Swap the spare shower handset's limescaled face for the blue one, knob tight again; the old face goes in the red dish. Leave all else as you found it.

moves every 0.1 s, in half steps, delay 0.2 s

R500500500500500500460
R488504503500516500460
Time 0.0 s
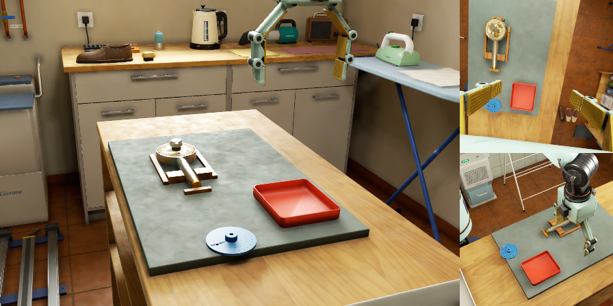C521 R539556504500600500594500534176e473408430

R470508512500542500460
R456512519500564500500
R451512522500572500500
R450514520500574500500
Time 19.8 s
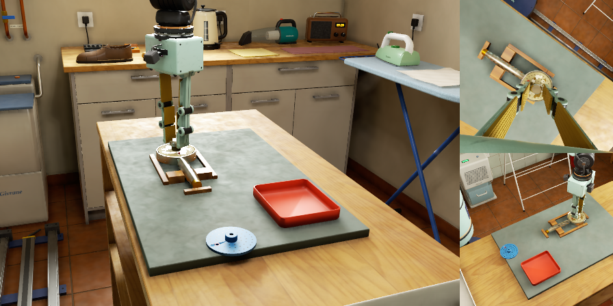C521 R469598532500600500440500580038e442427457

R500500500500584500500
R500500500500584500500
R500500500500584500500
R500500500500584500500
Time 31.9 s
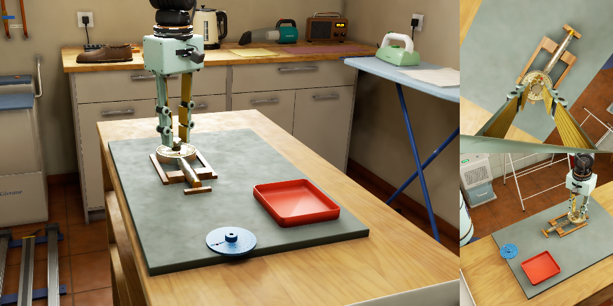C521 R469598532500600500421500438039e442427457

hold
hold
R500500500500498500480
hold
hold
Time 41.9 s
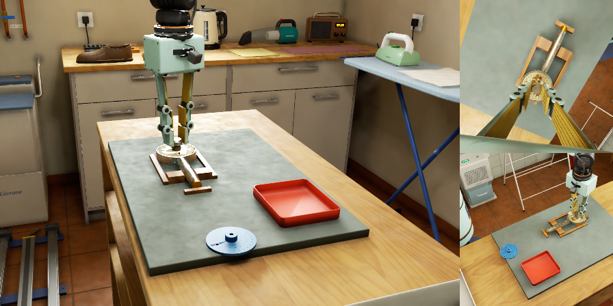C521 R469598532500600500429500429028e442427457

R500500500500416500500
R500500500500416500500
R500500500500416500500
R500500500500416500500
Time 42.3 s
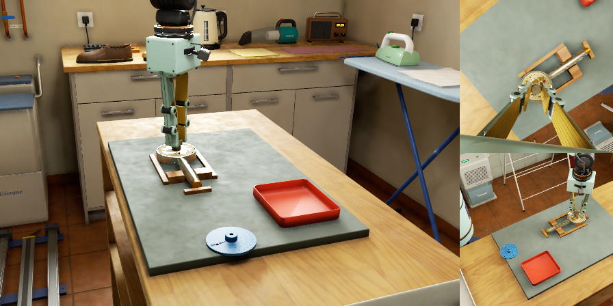C521 R469598532500600500474500403028e442427456

R500500500500416500500
R500500500500416500500
R500500500500416500500
R500500500500416500500
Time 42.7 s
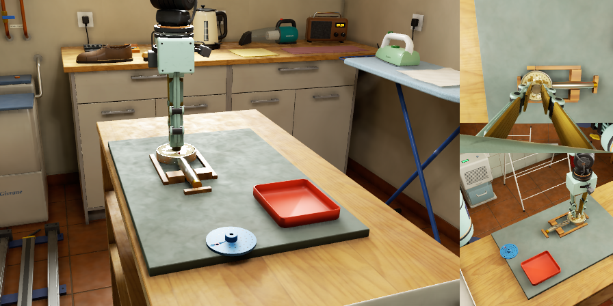C521 R469598532500600500541500409028e442427456

R500500500500416500500
R500500500500416500500
R500500500500416500500
R500500500500416500500
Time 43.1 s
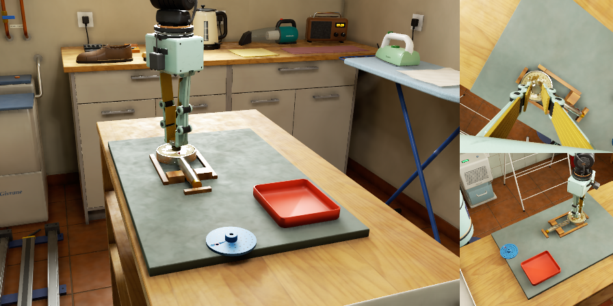C521 R469598532500600500585500448028e442427457

R500500500500416500500
R500500500500416500500
R500500500500416500500
R500500500500416500500
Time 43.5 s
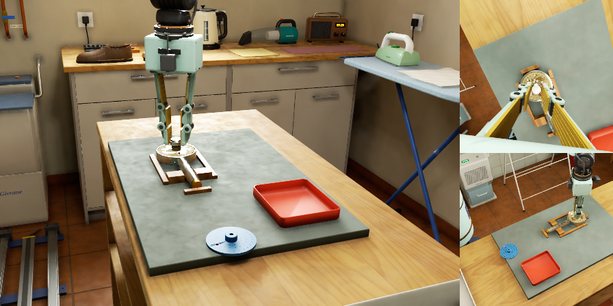C521 R469598532500600500600500498028e442427457

R500500500500416500500
R500500500500416500500
R500500500500416500500
R500500500500416500500
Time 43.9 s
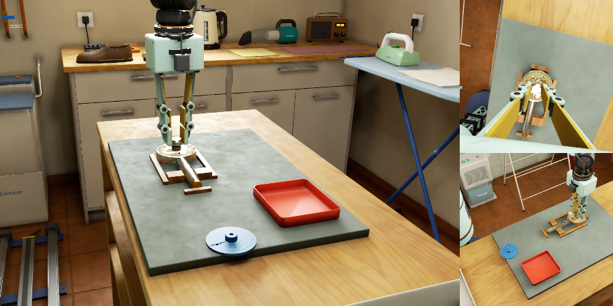C521 R469597532500600500579500561028e442427457

R500500500500416500500
R500500500500416500500
R500500500500416500500
R500500500500416500500
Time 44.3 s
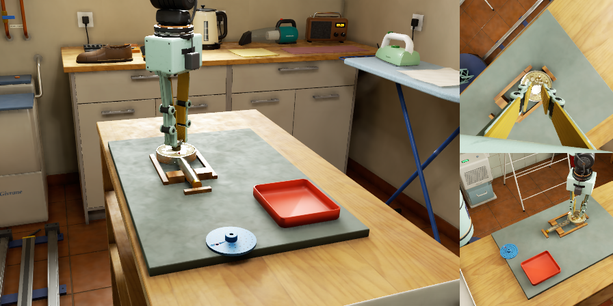C521 R469597532500600500530500595028e442427457

R500500500500416500500
R500500500500416500500
R500498500500416500500
R500498500500416500500
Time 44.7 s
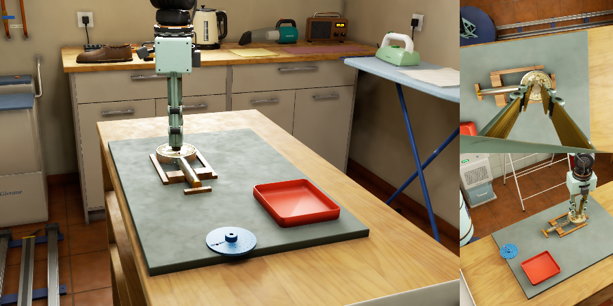C521 R469597532500600500478500597028e442427457

R500500500500416500500
R500500500500418500500
R500496500500444500500
R500490500500476500500
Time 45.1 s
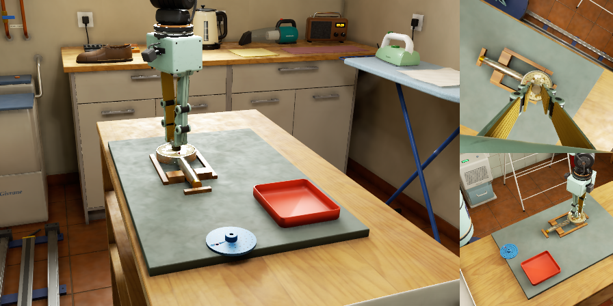C521 R469597532500600500426500567028e442427457

hold
hold
R500500500
hold
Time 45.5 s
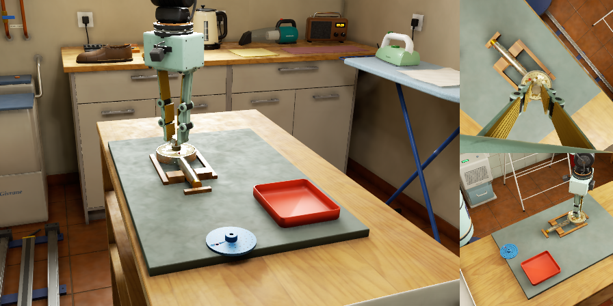C521 R469596532500600500415500553028e442426456

hold
R500492500
R498480501
R493470517500516500500
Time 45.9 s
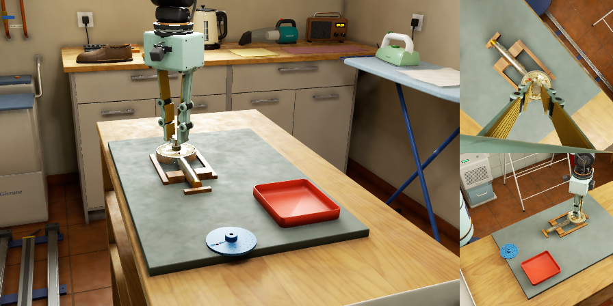C521 R469596532500600500415500553028e442426456

R485472538500536500500
R479482561498552501500
R473492577500562500500
R472506585502566499500
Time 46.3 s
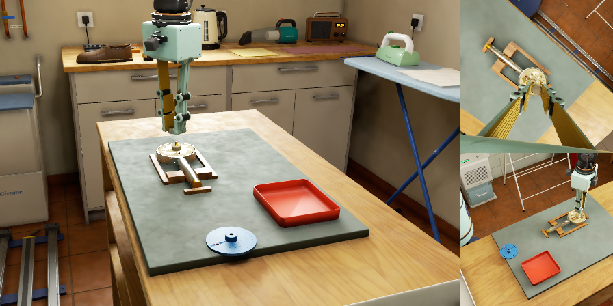C521 R466590541500600499433501574028e439426457

R470518585502568499500
R474538575504568500500
R477556562504566500500
R487562542504556500500
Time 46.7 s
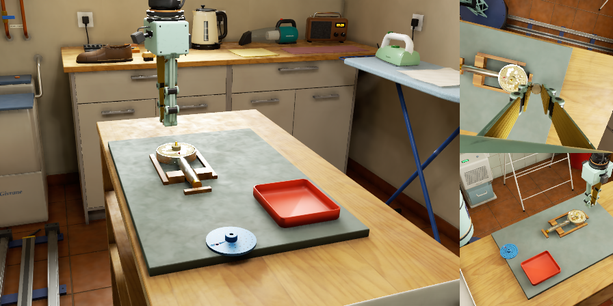C521 R461593556500600498470502595028e436436468

R493558523504546500500
R497546508504528500500
R498534501504512500500
R500520500
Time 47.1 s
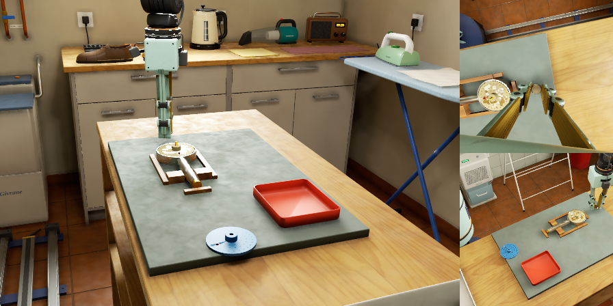C521 R459606562500600500504500600028e436444475

hold
hold
R501500497500500500521
hold
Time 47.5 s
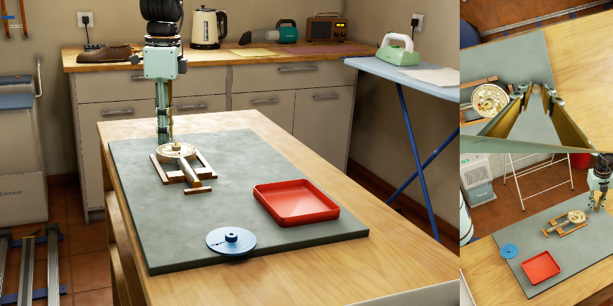C521 R459607562500600500504500600028e437445476

R500500500
hold
hold
R500490500
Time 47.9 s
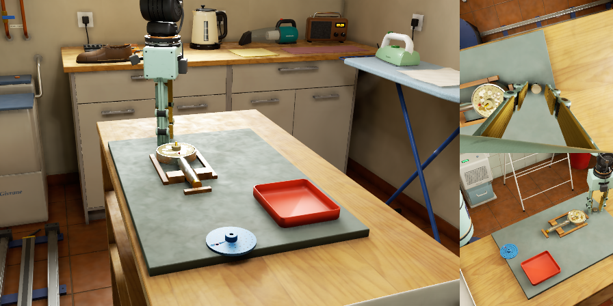C521 R459607562500600500504500600050e437445476

R500474500500502500500
R503454492500520500500
R507442481500546500500
R514440460500568500500
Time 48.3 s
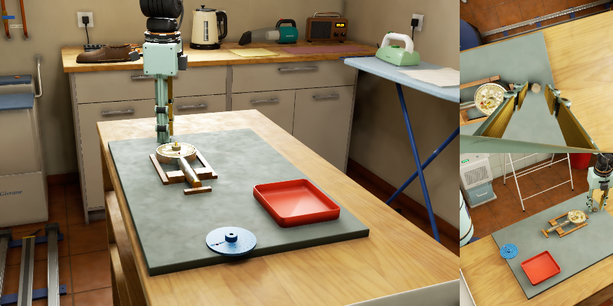C521 R459603561500600500509500600050e436442474

R521448439498580501500
R529466422498586501500
R532482414498586501500
R529496417498580501500
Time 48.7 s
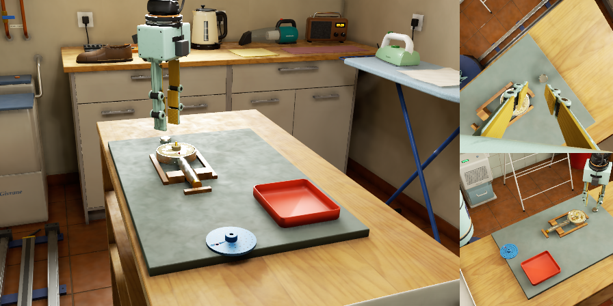C521 R463592550500600501559499581050e437431463

R527502427496570502500
R521504443496554500500
R514506460496538500500
R507504479497522499500
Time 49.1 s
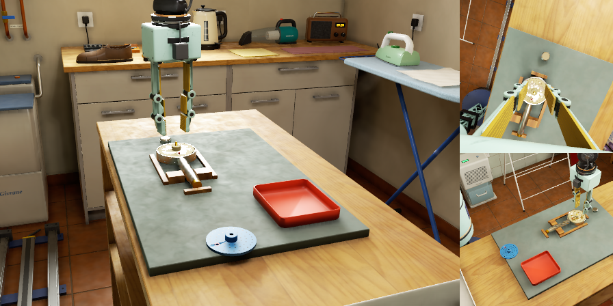C521 R468592535500600502591500542050e441425455

hold
hold
hold
R500510500498498501500
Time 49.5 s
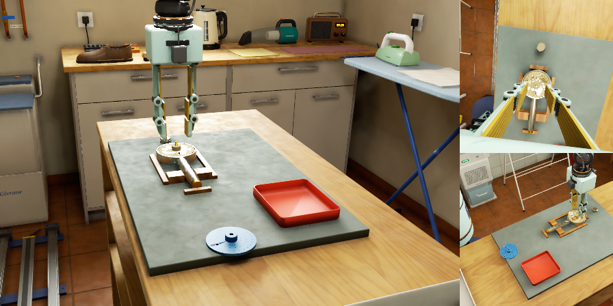C521 R469592532500600501594500533050e441424454

R498518501
R499528503
R498530501
R500532500
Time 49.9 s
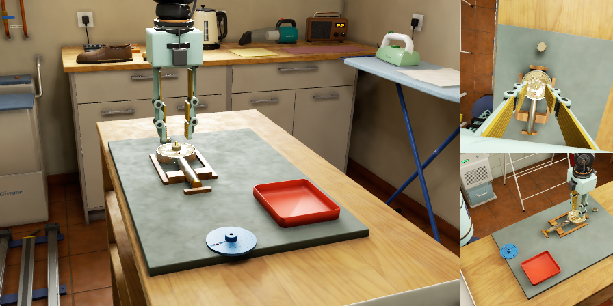C521 R469596533500600500594500533050e442426456

R502528499
R500514500
R500504500
hold
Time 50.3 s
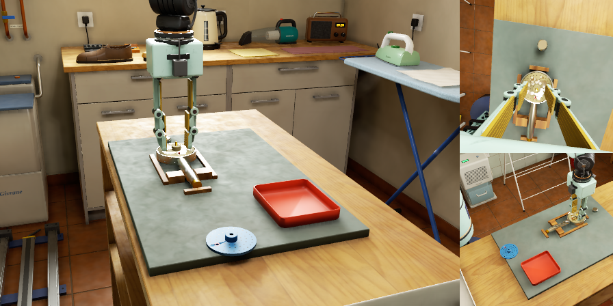C521 R469601533500600500594500534050e443429458

hold
R500500500500500500465
hold
hold
hold
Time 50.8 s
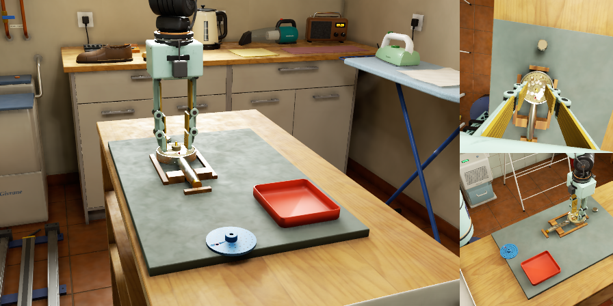C521 R469601533500600500594500534048e443429458

hold
hold
R500498500
R500484500
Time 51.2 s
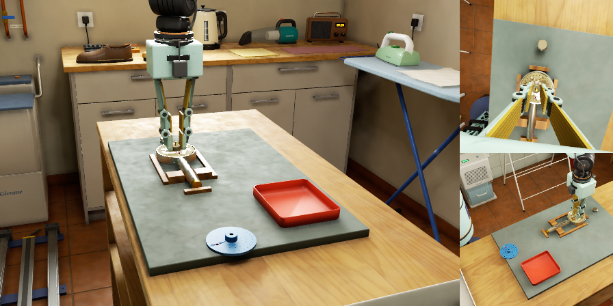C521 R469601533500600500594500534021e443429458

R500470500500500500490
R500458500
R502458499
R511462490498504501500
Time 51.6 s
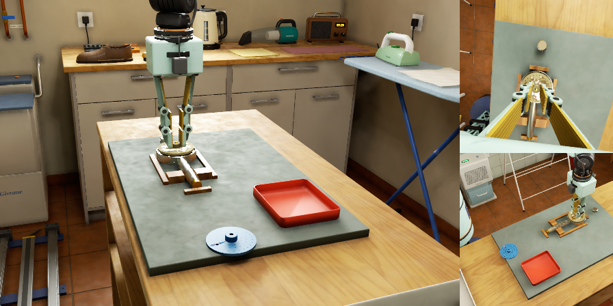C521 R469596533500600500594500534021e442426456

R524468480500510500500
R543478459500518500500
R560488444500522500500
R574496433498526501500
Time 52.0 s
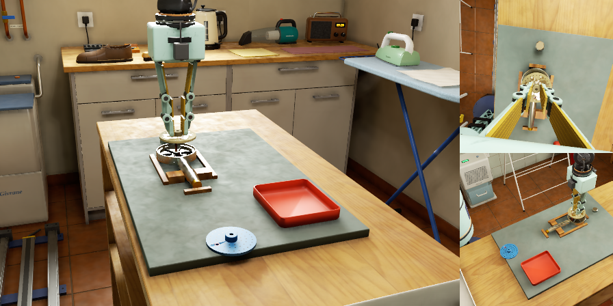C521 R472589530500600500596500529021e443421450

R581498425497528499500
R584498421497530499500
R584500421497530499500
R586500421496530497500
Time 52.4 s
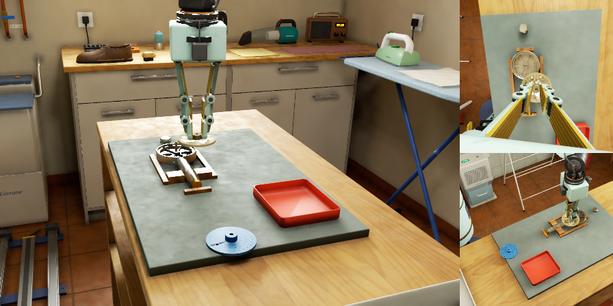C521 R488588516499600501599501511021e452418441

R586500421496528497500
R584500421496528497500
R584500422496530497500
R584500422496530497500
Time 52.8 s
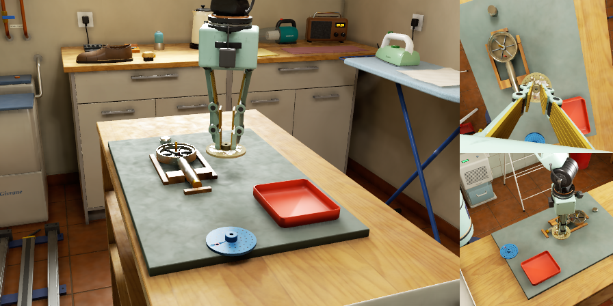C521 R505588500499600501599501490021e462416432

R586500421498530496500
R585504423498528496500
R581510428496528497500
R566524439496524497500
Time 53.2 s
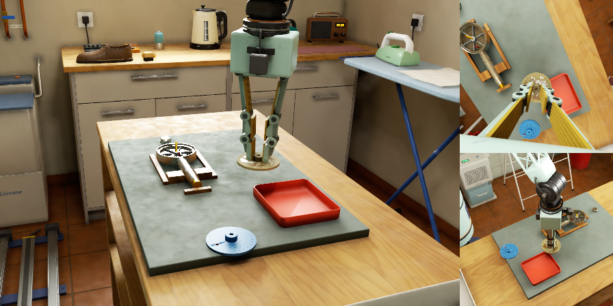C521 R522588483499600501595501469021e471416423

R549534454496520497500
R529538473496516497500
R514530489498510496500
R505518497499504498500
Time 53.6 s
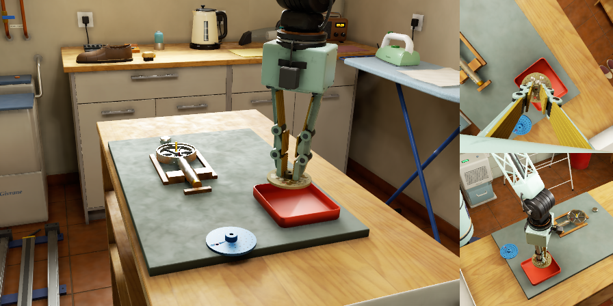C521 R535594471499600500588501452021e480419420

R500506500
hold
hold
R500508500
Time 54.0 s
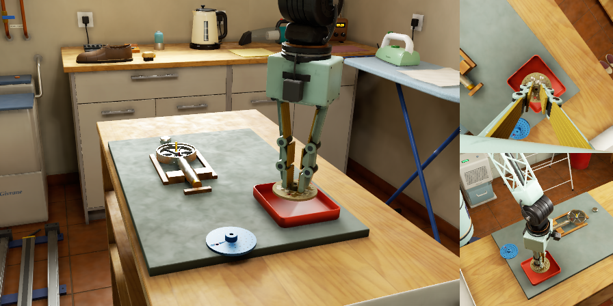C521 R536597471500600500587500451021e481420421

R503516501
R503528501
R500534500
R500534500
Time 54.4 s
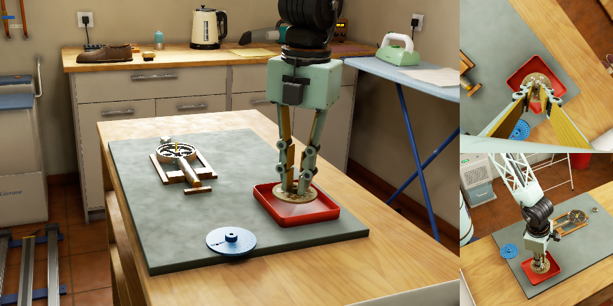C521 R536600471499600500587500451021e483422423

R500528500
R500514500
hold
hold
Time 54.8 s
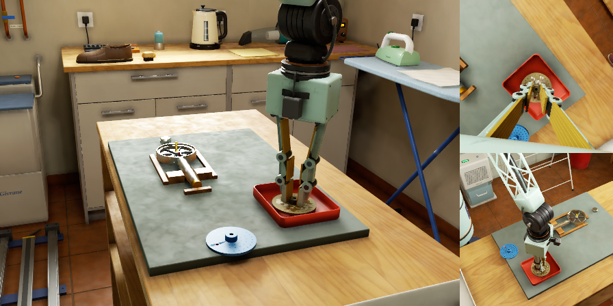C521 R536605471500600500587500451021e485425425

R500502500500500500529
hold
hold
hold
hold
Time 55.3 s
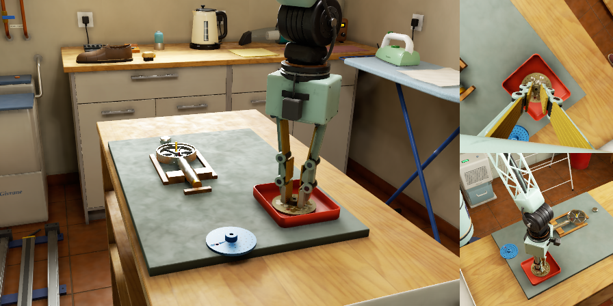C521 R536605471500600500587500451035e485425425

hold
R500490500
R500474500
R491460491500504500500
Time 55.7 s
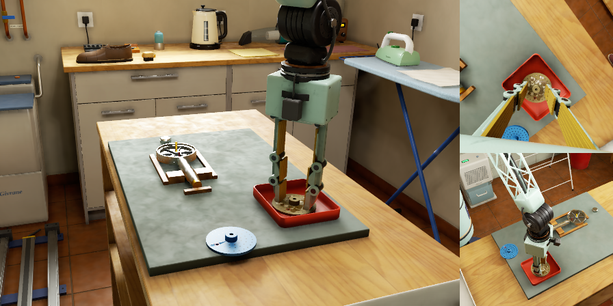C521 R536604471500600500587500451050e485425425

R480458476500512500500
R462468458500518500500
R445482442500522500500
R430494429498526501500
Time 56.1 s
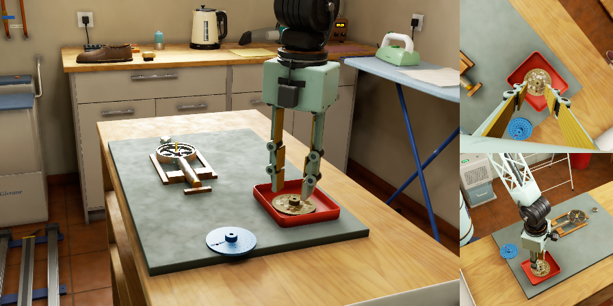C521 R532597467500600501583500445050e479418419

R425498423498528501500
R428498424498526501500
R429500426499526503500
R434502432497524504500
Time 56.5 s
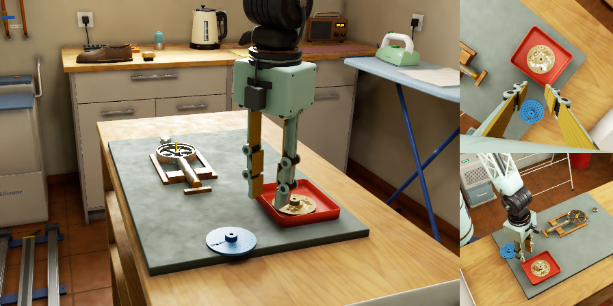C521 R516596450502600501570500428050e472410411

R445508442497520504500
R459514456497516504500
R474518473497512504500
R486514485
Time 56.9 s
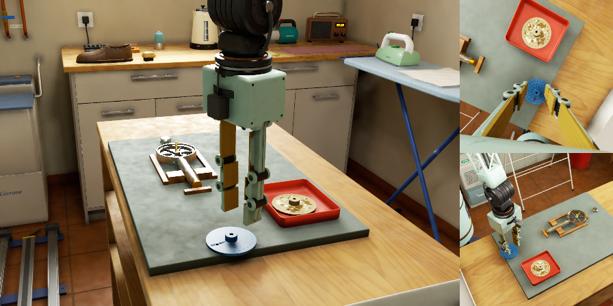C521 R505598439501600502559501419050e468406406

R496506495496502502500
hold
hold
R500502500
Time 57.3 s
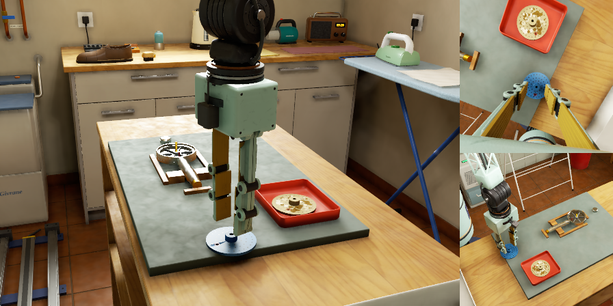C521 R504599438500600500558500418050e468406407

hold
hold
hold
R500502500
hold
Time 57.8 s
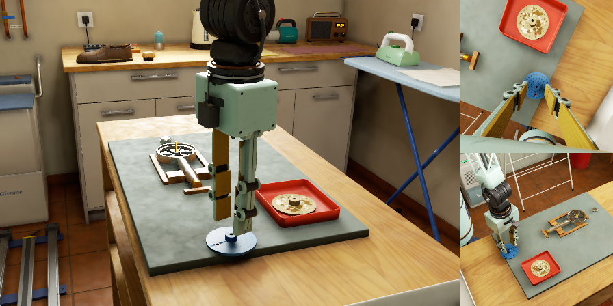C521 R504600438500600500558500418050e469407407

hold
hold
R499508498
R499516498
R499522498
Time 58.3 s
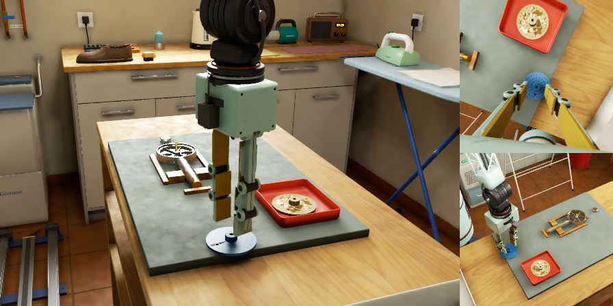C521 R504600438500600500558500418050e469407408

R500522500
R500522500
R500518500
R499510498
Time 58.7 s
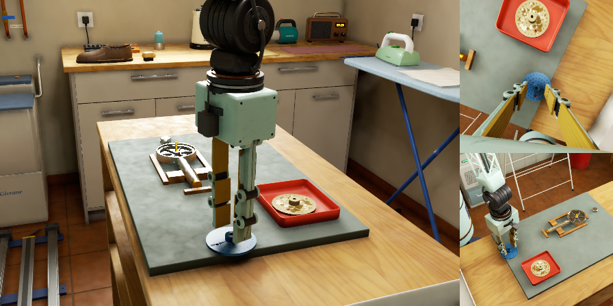C521 R504604437500600500558500418050e472410410

hold
R500500500
hold
hold
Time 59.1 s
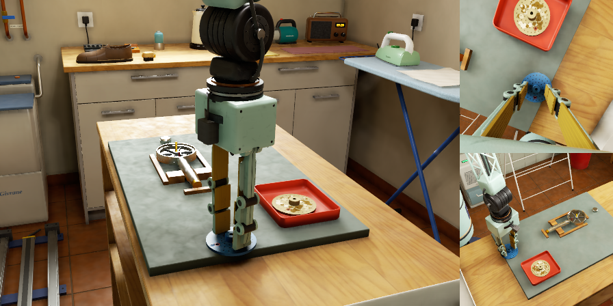C521 R504606437500600500558500418050e473411411

hold
hold
R500498500
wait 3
R500500500500500500464
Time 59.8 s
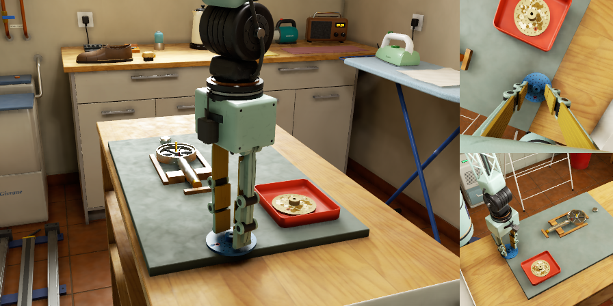C521 R504606437500600500558500418050e473411411

hold
hold
hold
hold
hold
